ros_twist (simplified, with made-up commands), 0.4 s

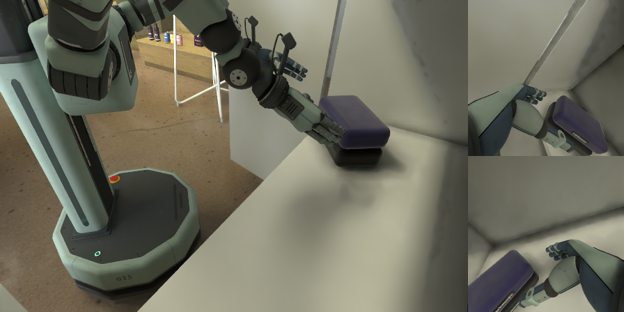R 536 -342 750, 77 39 -50, 27 -92 -30, 81, tips 12 -10 103, 18 89 104, 3 89 106, -11 90 102. L 569 -85 760, 37 -91 -21, -86 -42 30, 81, tips 13 11 103, 18 -88 105, 3 -90 105, -11 -90 102. Camera 258 -792 1019, 16 79 -59, 98 -20 -1

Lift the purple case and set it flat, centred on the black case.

finished: true
